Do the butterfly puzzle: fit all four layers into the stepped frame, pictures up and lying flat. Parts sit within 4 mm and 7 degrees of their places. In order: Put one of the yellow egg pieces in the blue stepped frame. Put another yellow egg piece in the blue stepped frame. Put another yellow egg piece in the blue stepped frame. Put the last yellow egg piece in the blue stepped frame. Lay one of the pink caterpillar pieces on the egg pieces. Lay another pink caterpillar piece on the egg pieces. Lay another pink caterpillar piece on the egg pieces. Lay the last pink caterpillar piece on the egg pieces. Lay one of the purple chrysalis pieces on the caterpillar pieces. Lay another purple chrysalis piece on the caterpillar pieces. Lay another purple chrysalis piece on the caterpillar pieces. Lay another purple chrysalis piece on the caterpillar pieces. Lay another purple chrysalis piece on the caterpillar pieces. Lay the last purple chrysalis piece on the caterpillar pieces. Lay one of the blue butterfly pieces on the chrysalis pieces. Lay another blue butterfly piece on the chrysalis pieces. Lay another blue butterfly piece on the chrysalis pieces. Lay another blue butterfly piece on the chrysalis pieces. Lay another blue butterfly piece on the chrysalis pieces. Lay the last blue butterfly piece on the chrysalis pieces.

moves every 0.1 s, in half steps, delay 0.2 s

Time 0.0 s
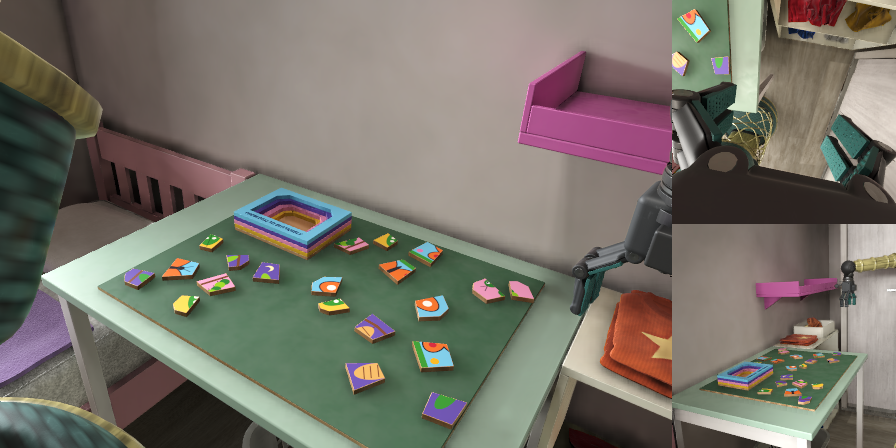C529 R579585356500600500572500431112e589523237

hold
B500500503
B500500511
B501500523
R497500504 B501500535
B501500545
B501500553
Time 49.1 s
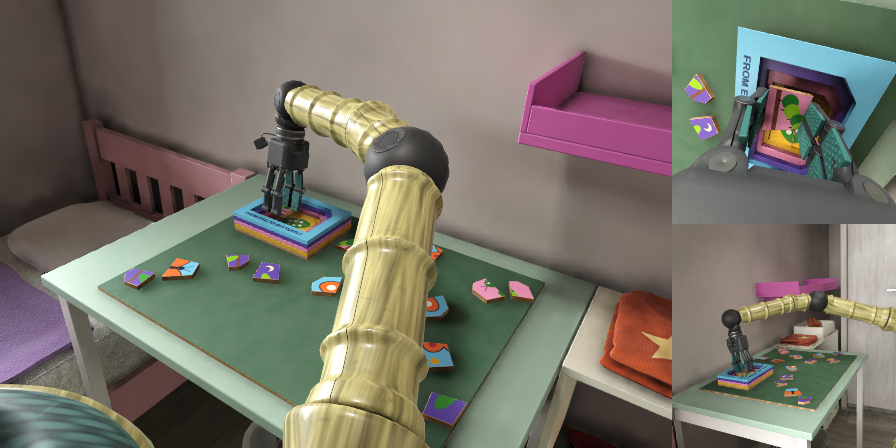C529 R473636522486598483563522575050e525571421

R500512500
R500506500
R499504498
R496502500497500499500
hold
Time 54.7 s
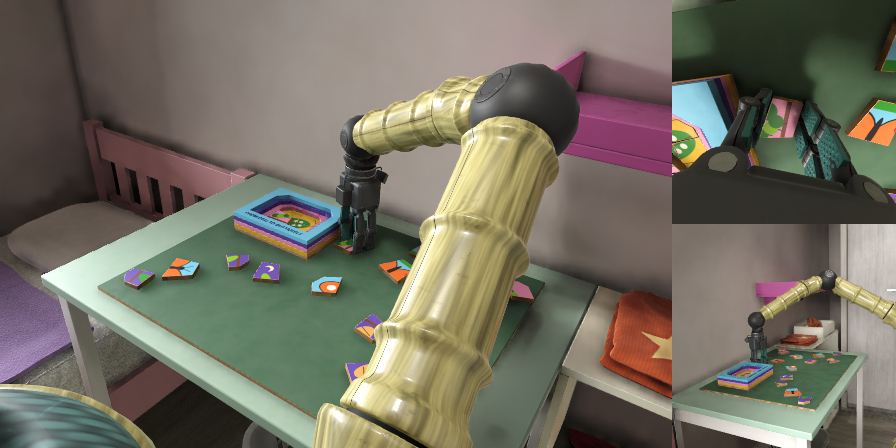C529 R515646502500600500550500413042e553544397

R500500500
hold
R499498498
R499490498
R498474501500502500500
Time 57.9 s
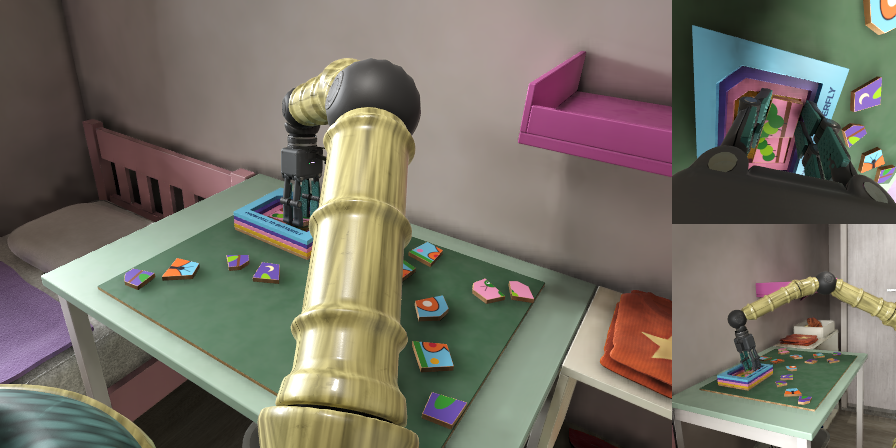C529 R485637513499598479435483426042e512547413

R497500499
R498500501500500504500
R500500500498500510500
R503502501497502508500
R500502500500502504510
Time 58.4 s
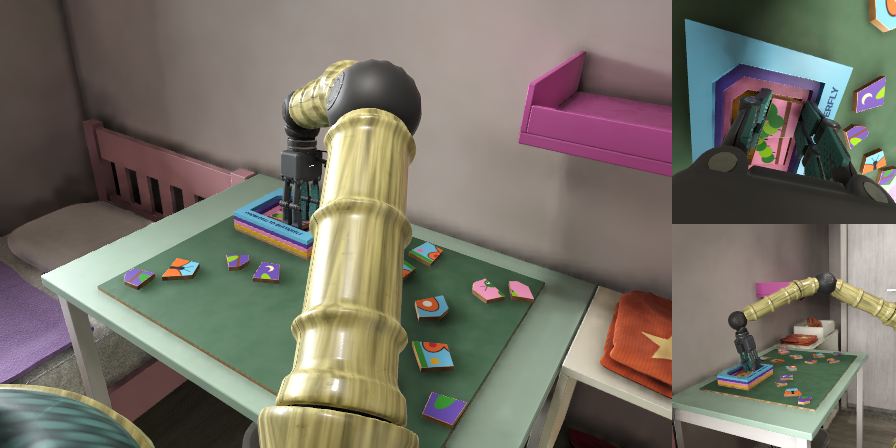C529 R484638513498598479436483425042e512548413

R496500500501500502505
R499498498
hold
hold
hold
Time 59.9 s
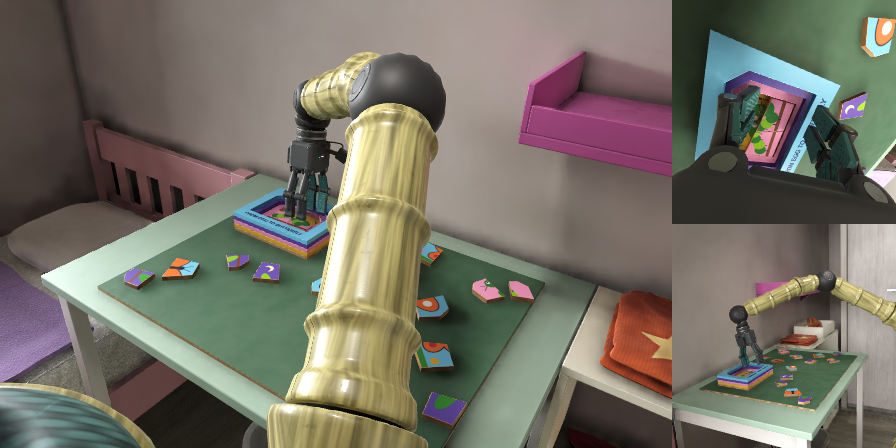C529 R489632510494598480454480414070e519545411

R568510412513390516500e633480431
R567510410514388515500e629490428
R565510411513386512500e629502426
R567510410512386510500e625514423
R571510410511388508500e623524420
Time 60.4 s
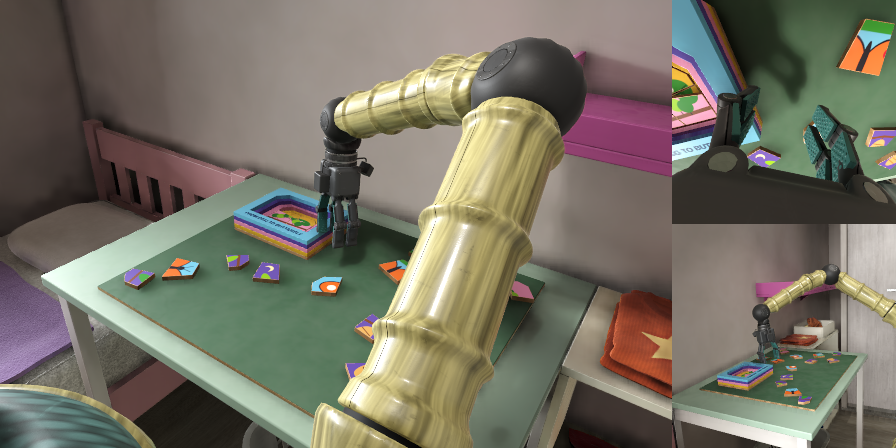C529 R507635485497599490559494419070e558537389

R569510409509388504500e618534418
R566510413508390503500e609540418
R561510420507396501500e598544419
R550508435506418499500e574538434
R535506453504444498500e549530455
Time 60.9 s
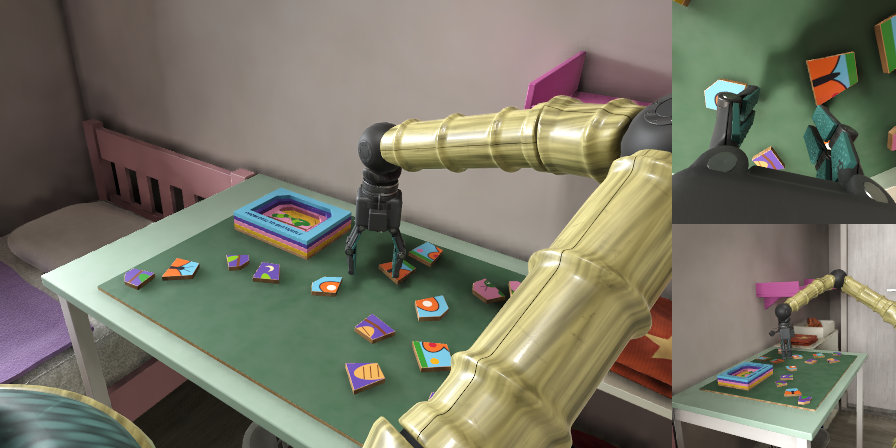C529 R523638463499600498600501500070e584544371

R518504478499470498500
R505504493499488498500
hold
hold
hold
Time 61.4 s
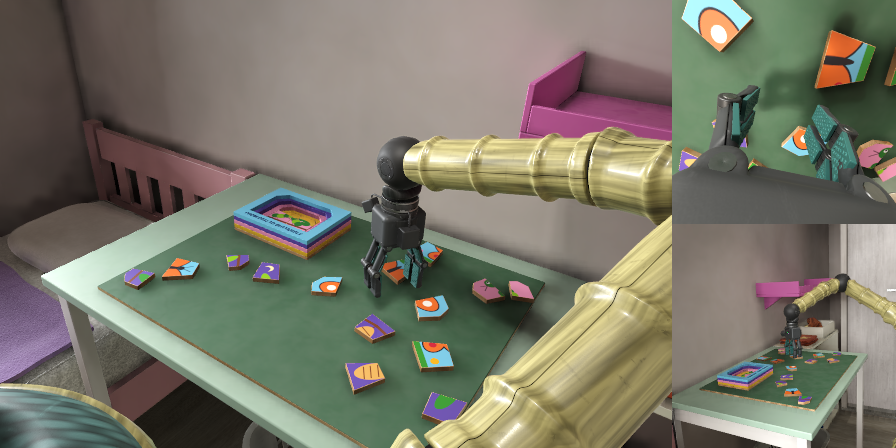C529 R529640455500600501593500537070e596551360

R500500500
hold
R498498501e510520502
Re521542505
Re524550503
Re522550504
R497500499e520548504
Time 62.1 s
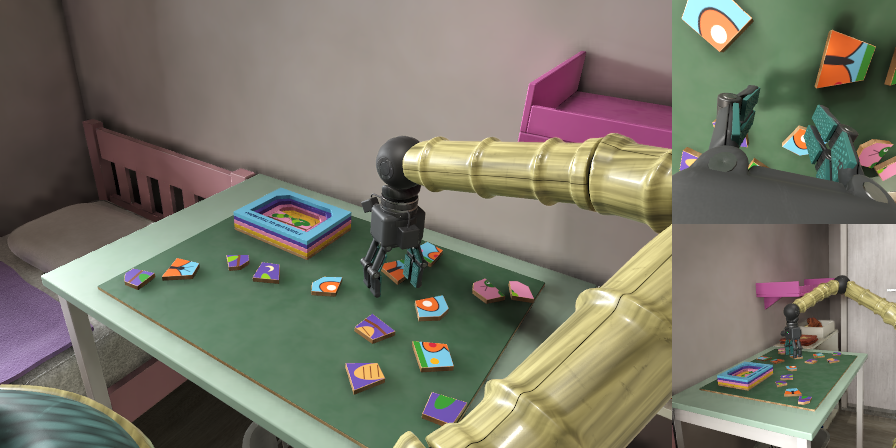C529 R529640455500600500593500537070e598555360

Re518546504
R501500497e517546503
Re515546504
Re513546504
R498500501e512544505
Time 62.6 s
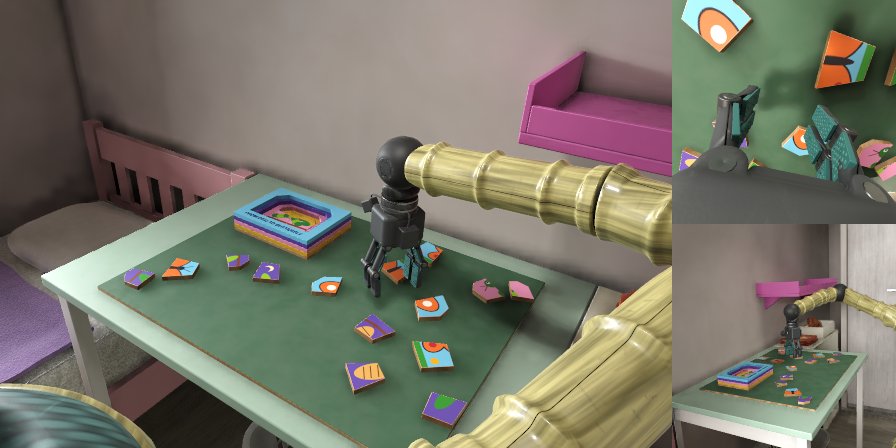C529 R529640455500600500593500536070e603567361

Re510542506
Re509540504
Re507538505
Re505538506
Re505538506
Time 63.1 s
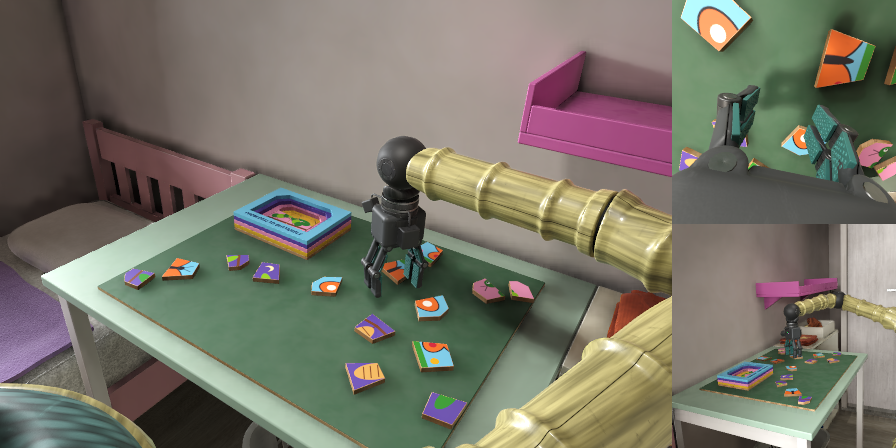C529 R530640455500600500593500536070e607581363

Re506538504
Re504538504
Re504540504
Re503536505
Re501532506
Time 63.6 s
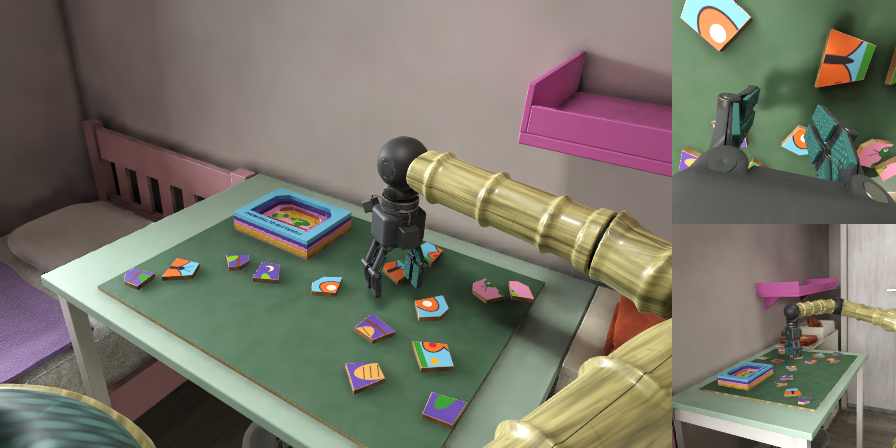C529 R530640455500600500593500536070e608592364

hold
hold
hold
R500494500
R507490501500494500500
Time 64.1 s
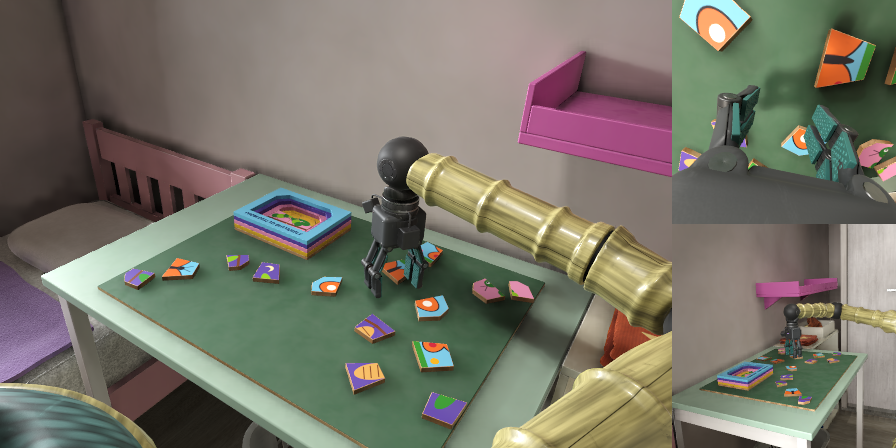C529 R530640455500600500593500536070e608596365

R524490503500472500500
R545492504500450500500
R562494507500432500500e516514474
R574494510500422500500
R577496510500418500500
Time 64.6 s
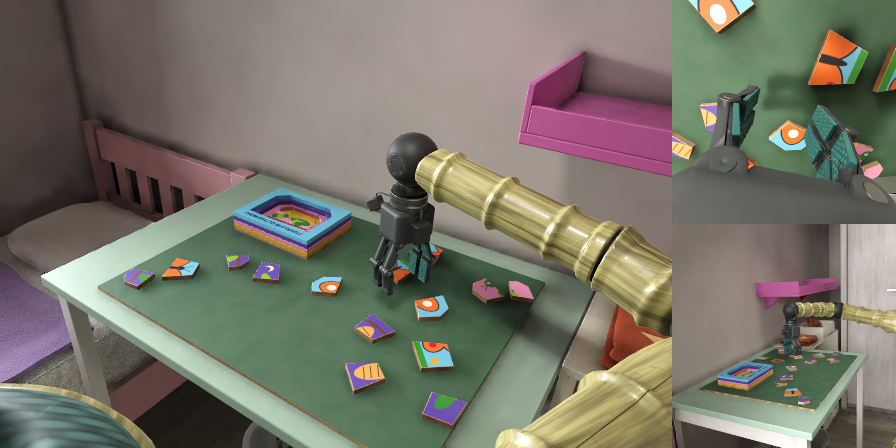C529 R537638455500600500580500560070e610596361

R579496510500416500500
R578498508500416500500e512510476
R581502509500416500500e513510473
R579504510502418499500e513510473
R574502510502418499500e510508479
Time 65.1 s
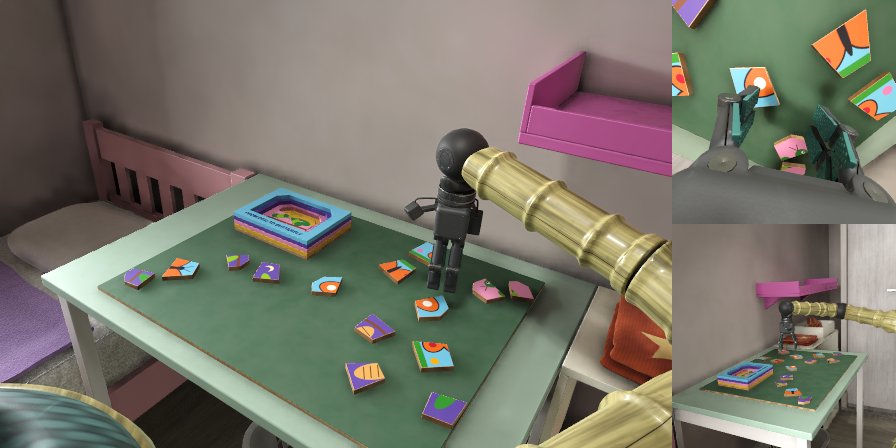C529 R556637458499600500523500597070e614598355

R564502506500428500500
R552500505500442500500
R533500503502464499500
R512502501501484497500
hold
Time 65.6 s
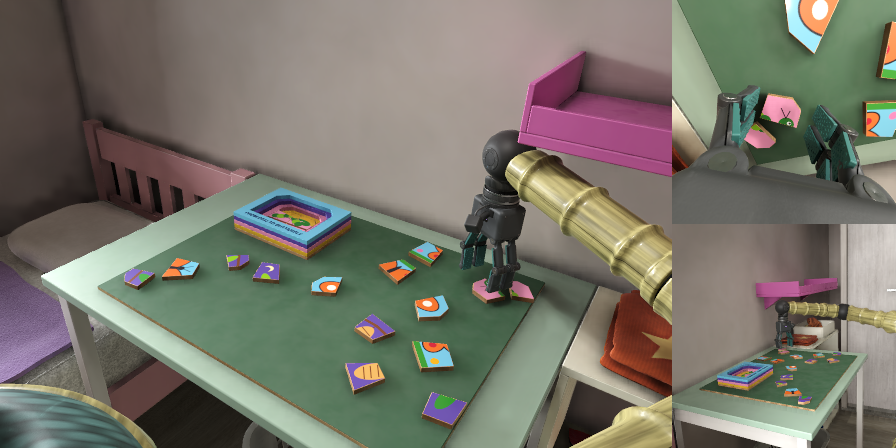C529 R576638460499600499453500588070e616600349

R498500501
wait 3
R497498499
hold
R497498499
hold
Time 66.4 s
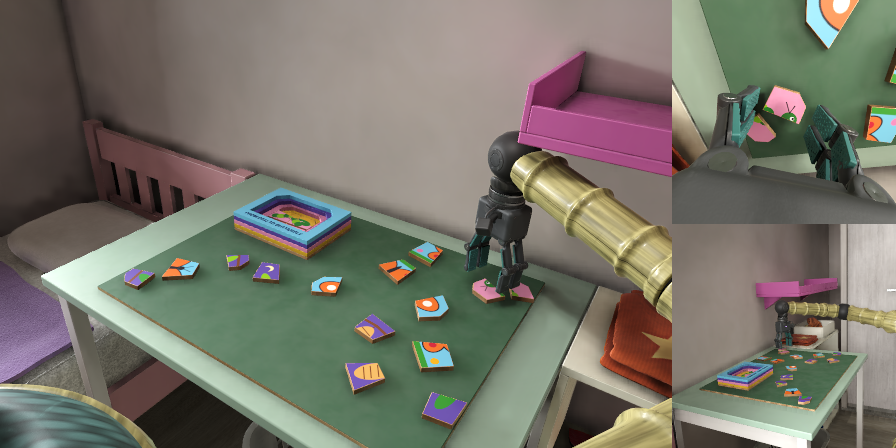C529 R577639460500600500450500586070e616600349

hold
R497504499
R497514499
R497522499500502500500
R497526499
R498524501
R498520501
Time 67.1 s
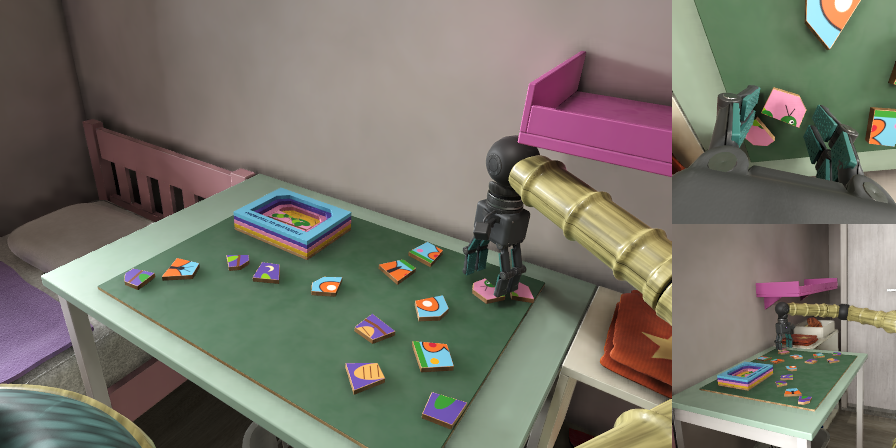C529 R576641460500600500450500587070e617600349

R499512498
R499506498
hold
hold
R498498501502500499489
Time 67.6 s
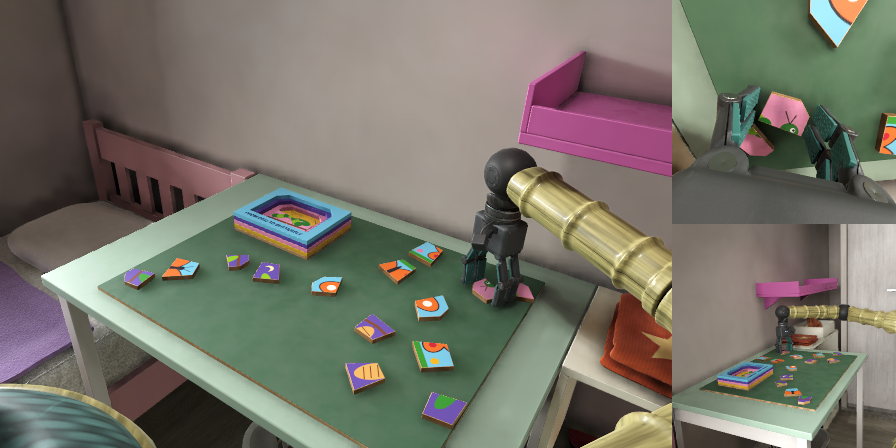C529 R576646460500600500451500587070e617601348

hold
hold
hold
hold
R499500498500500500496
hold
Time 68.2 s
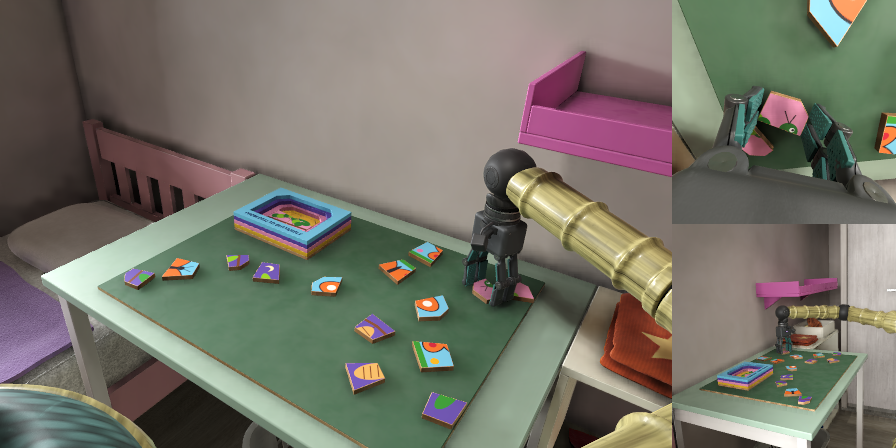C529 R576646460500600500451500587061e617601348

hold
hold
R498488501
R495474503500504500500
R483456511500514500500e493496517
R466448522502528499500
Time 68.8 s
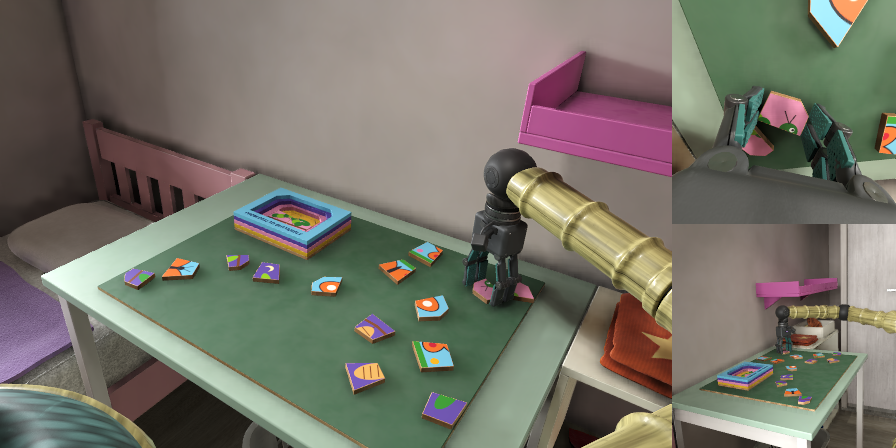C529 R576646460500600500451500587061e617601348

R438466540501554497500
R413486558503574496500
R402492567505584497500e453484584
R399486567508586498500e448486584
R399484567508588498500e442484585
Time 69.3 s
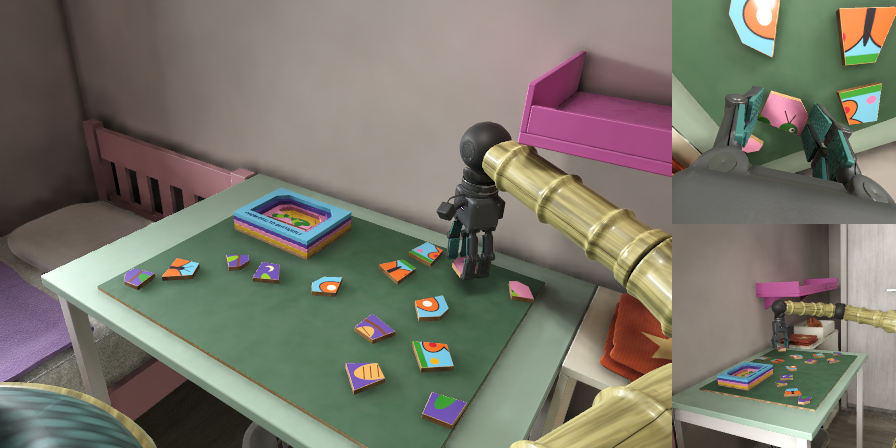C529 R564637469502600501487499599061e611597360

R398486569508590498500e436482586
R397488570509590500500e433482581
R394490569510590502500e427484582
R392492570510592502500e420484581
R391492573512594501500e411482581
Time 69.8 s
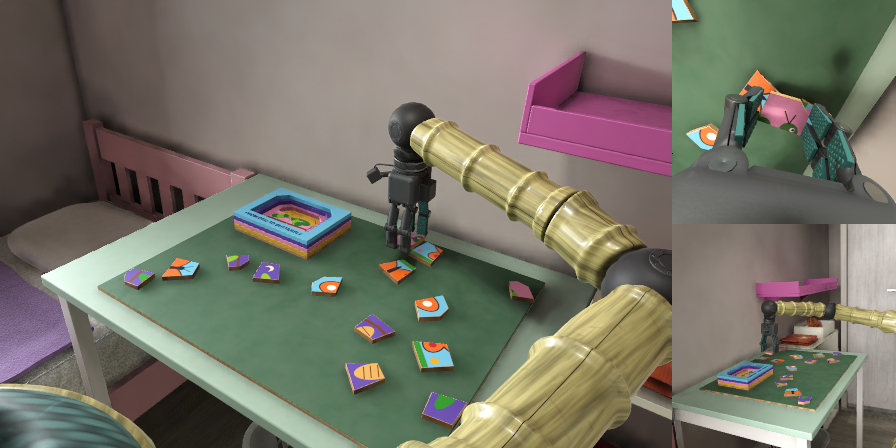C529 R537633488506600505564493576061e595593383

R391494573513594503500e408486575
R391496573515594504500e404486571
R395498571515594504500e401490566
R398500569515590504500e396494564
R415502558513574504500e411498550
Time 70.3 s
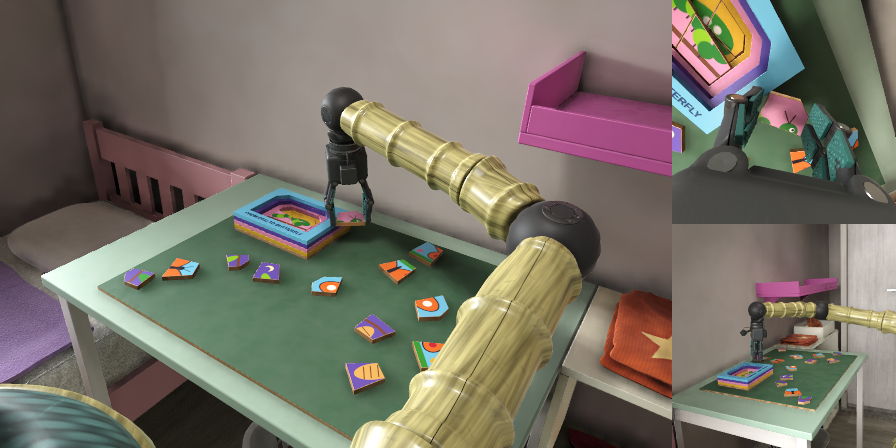C529 R505632510510599509599491490061e564588409

R438506542511554504500e436502532
R467510523506532504500
R487516509503514501500
R498514501
hold
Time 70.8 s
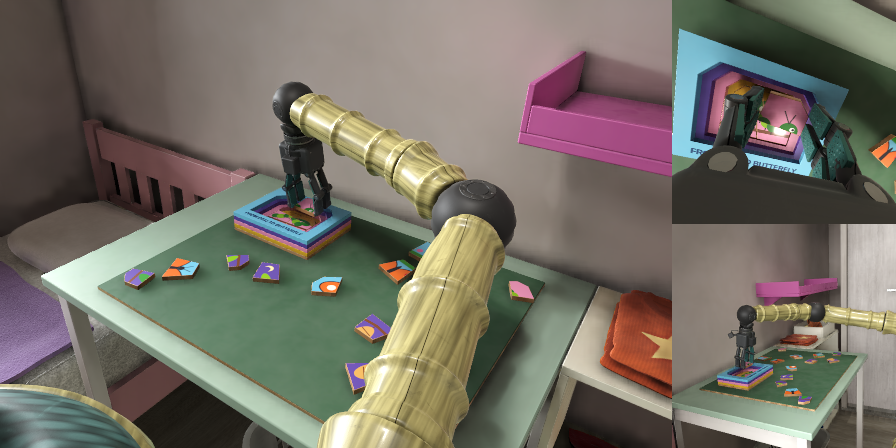C529 R488633521512599511581497442061e549588417

hold
hold
R502498499
hold
hold
R500500500
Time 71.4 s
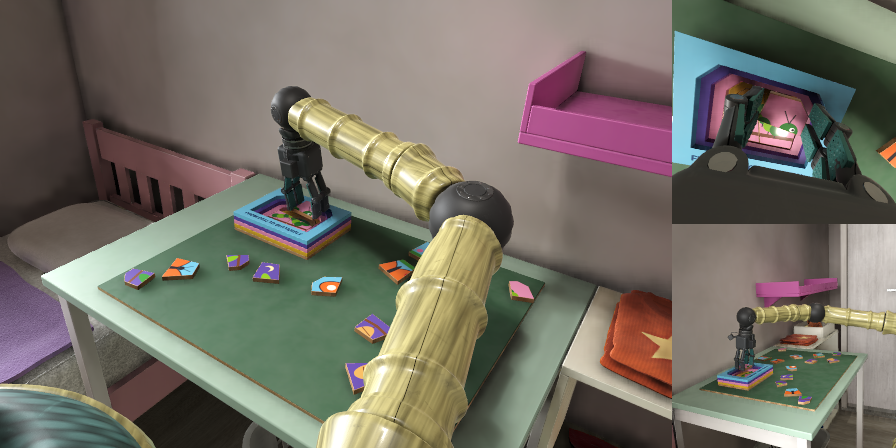C529 R488635522512599511580497440061e549589417

hold
hold
hold
R500500500
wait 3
R498504501496500502500
R496510502495500503500
R497516504494500501500
R496518502
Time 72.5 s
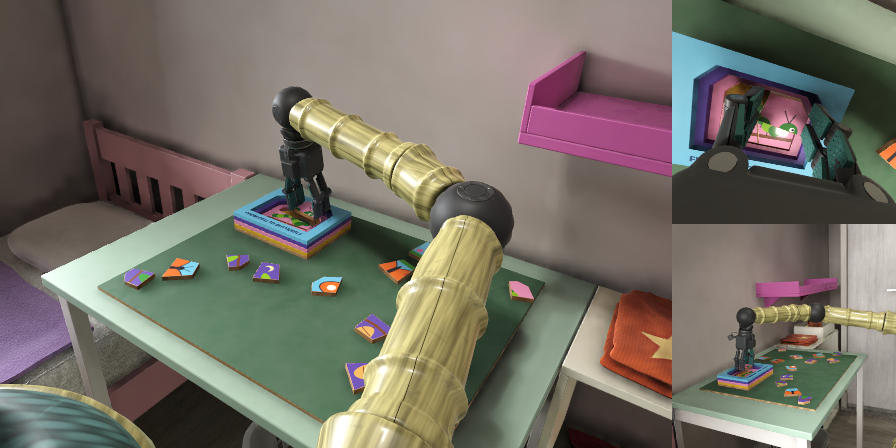C529 R488636522511599510580497440061e548589417

R497514499
R499508498
hold
R497500499
R496500497494500501500
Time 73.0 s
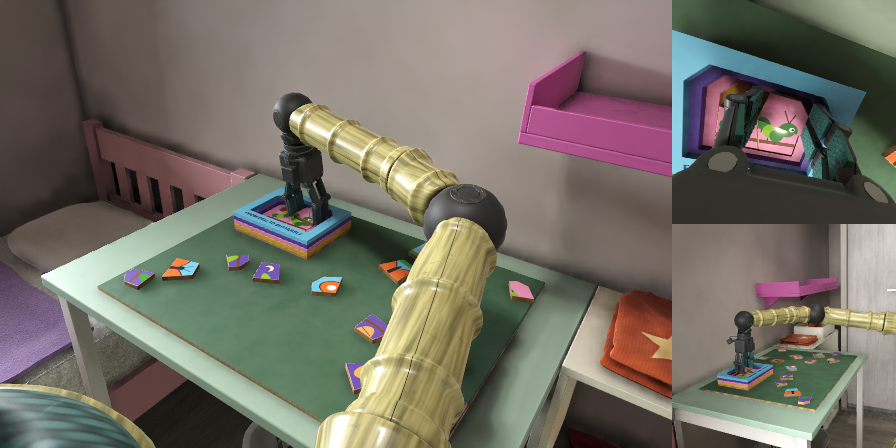C529 R488639522511599508580495440061e547590418

R496500497489500501500
R497500499487500500500e476508510
R498500501488502499500
R498500501491502500500
R498500501496500500510
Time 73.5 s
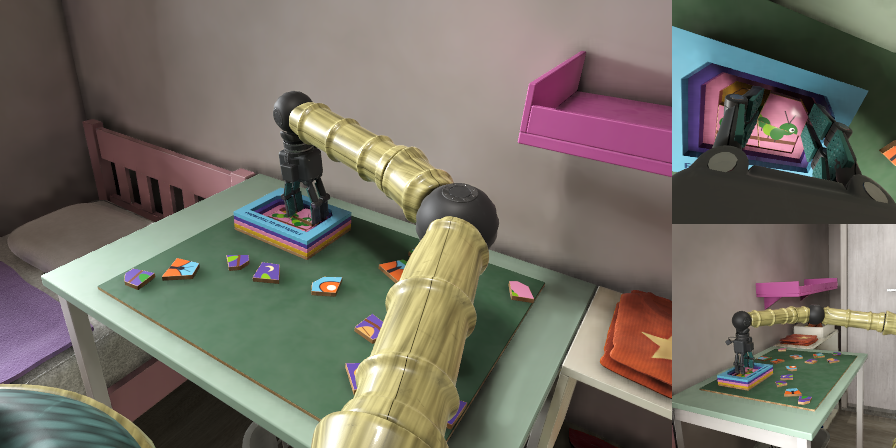C529 R487639522511599501580492441061e544591419

R500500500498500501505
R497500499
R497498499500500500500
hold
R502498499
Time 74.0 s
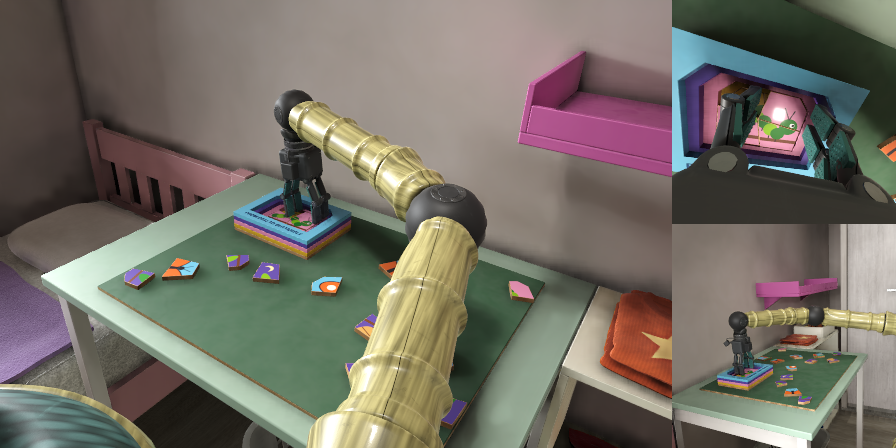C529 R487639522510599496580489441066e541591421

hold
hold
hold
R497488499
R496476493
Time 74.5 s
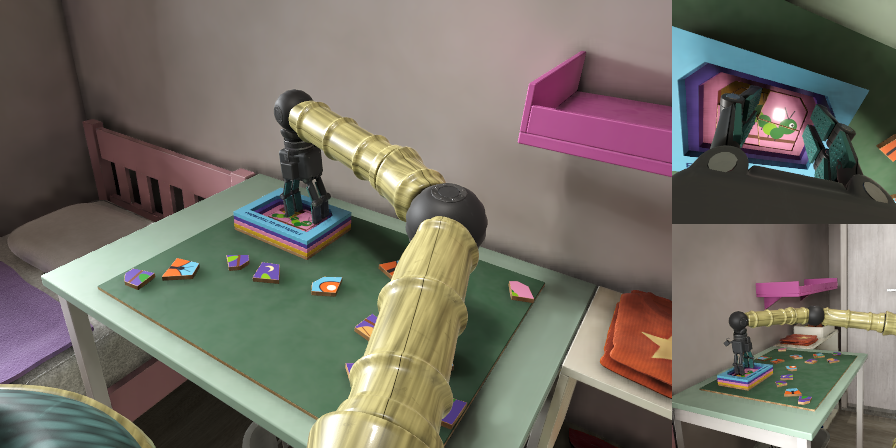C529 R487639522511599496580489441066e541591421

R495470473501498502500
R494476447502494504482e552492478
R495486415500490504500e579502465
R493496389499488507500e596508454
R495498375500488509500e601508447
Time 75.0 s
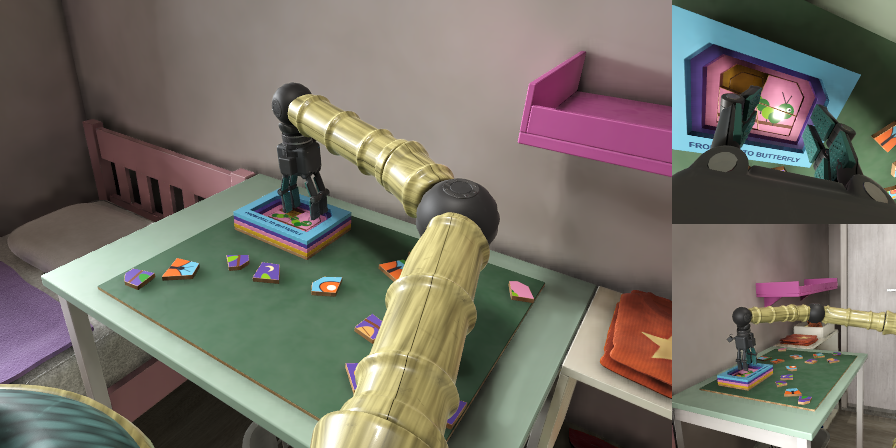C529 R486634514509600498582491443056e551589416

R495498370500488509500e594510446
R495498370500486509500e585510446
R497502378499488507500e573510450
R499514404498492505500e554514461
R497524437498494505500e537514472
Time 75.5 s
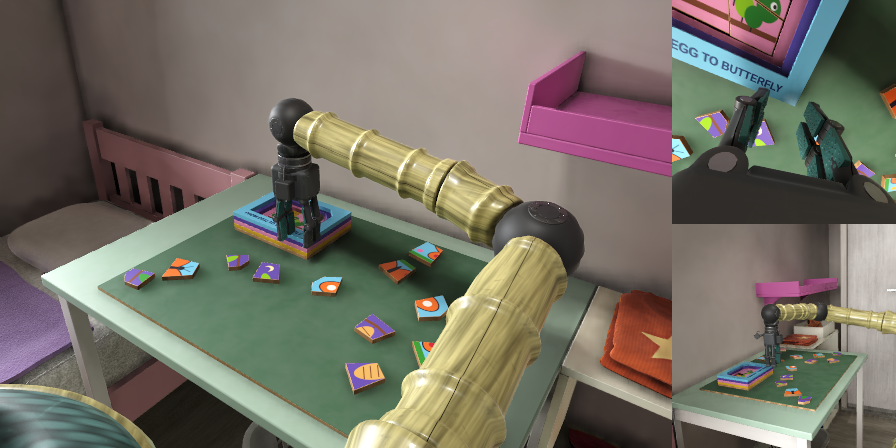C529 R484634484503600500588497452048e571591404

R497528468e521516485
R498522487498498501500
R498512496
hold
hold
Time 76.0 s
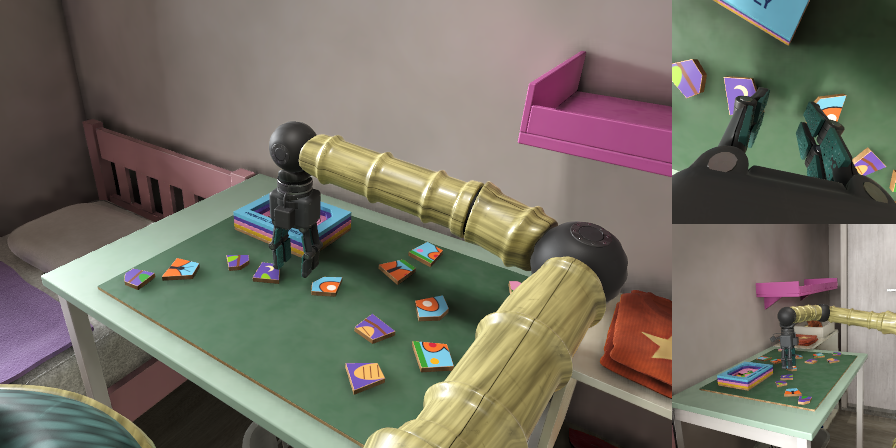C529 R484640469500600501590500457048e580594398

hold
R500494500
R506490499500498500500
R526488498500496500500
R552492496500494500500e531504473
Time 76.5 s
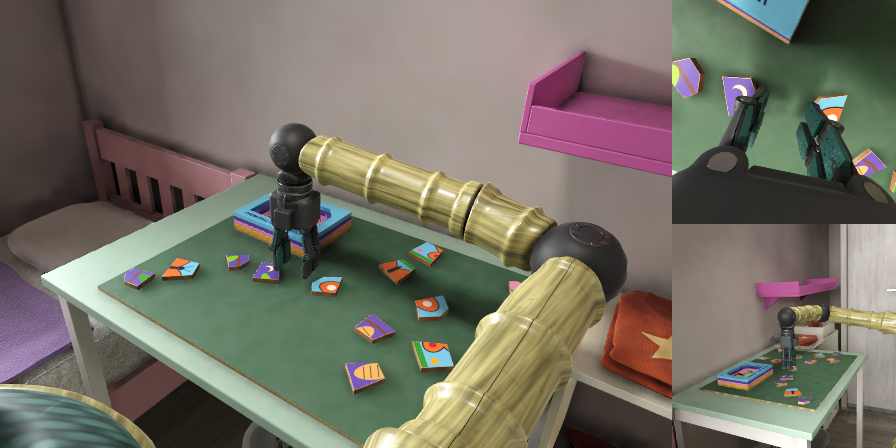C529 R484639469500600500591500457048e580594398

R585496495500492500500e551510454
R608498492500490500500e563512439
R622494490500488500500e566510431
R627494490500486500500e562506428
R628496491499486498500e558506428
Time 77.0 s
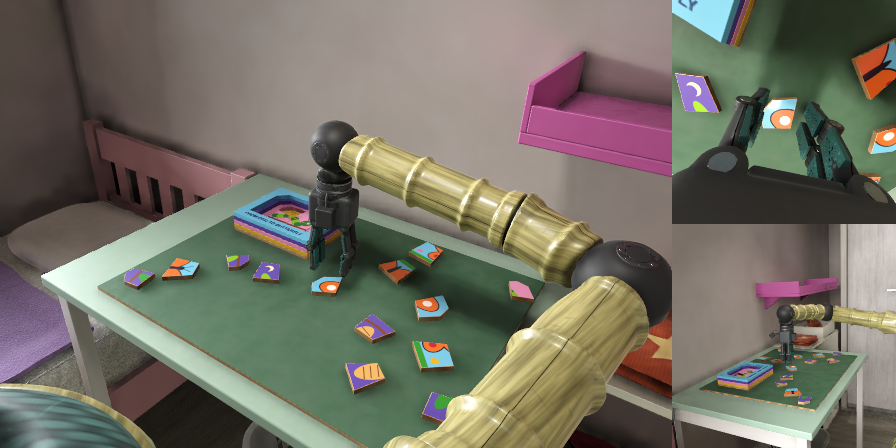C529 R508637467499600500594501465048e594596384

R628496491499488498500e552514431
R628494491500488500500e548512431
R630496491500486500500e543508434
R630500491499486498500e536508439
R626506492499488498500e533508441
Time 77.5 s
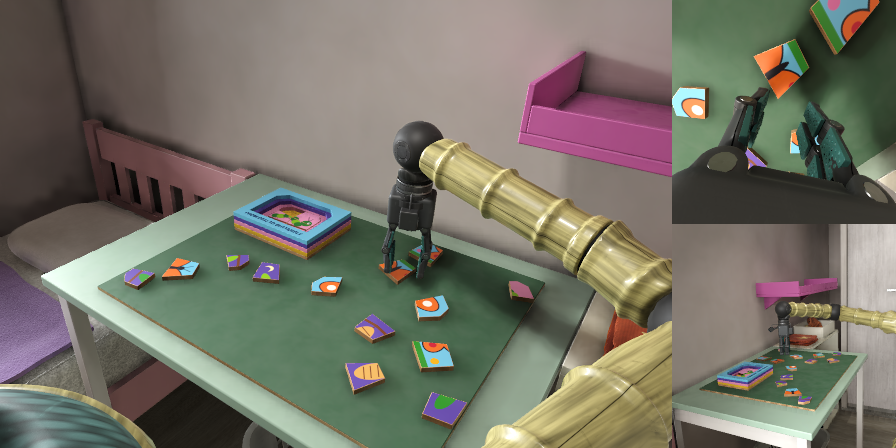C529 R544636464499600500597501478048e608598365

R626512492501488497500e529510443
R627514490501488497500e526514449
R622510490500488500500
R613502492500488500500
R587498494501490497500
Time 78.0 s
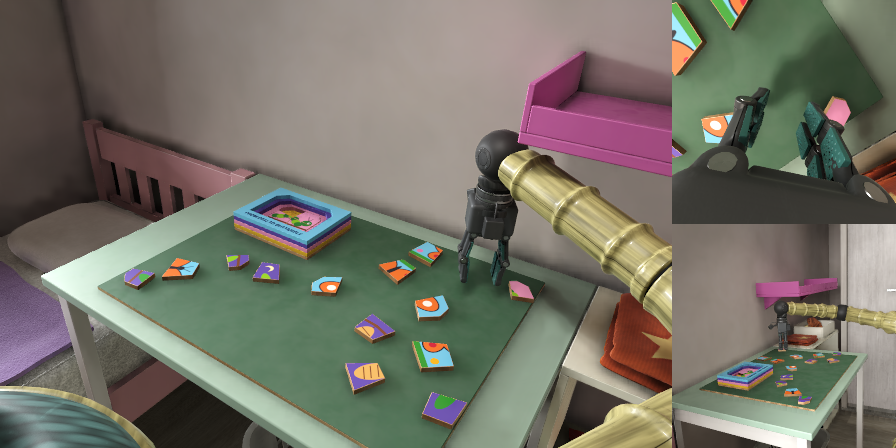C529 R578639462499600500599501489048e616601350

R556498496501494497500
R527498500
R509496500
hold
hold
